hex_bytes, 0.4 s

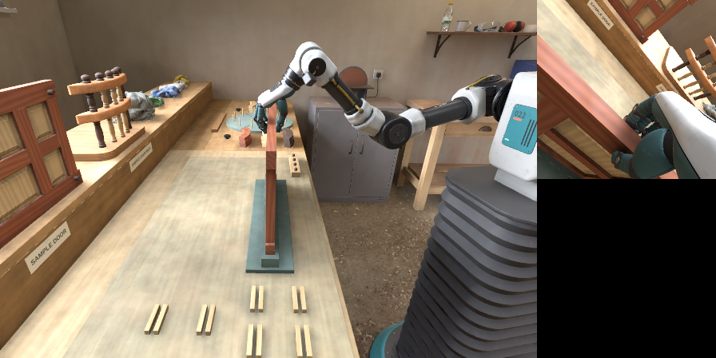R 10 265 878, 1 99 15, -100 2 -8, 21, tips 15 28 125, 21 65 125, 4 63 125, -13 62 122, -28 60 109. Base. Camera 598, 0 44 90, 100 -1 0

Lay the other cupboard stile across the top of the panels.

8047FD7F78008008009E37FF7AA8038068508027FF8638047FF87D7F4809896801800800800
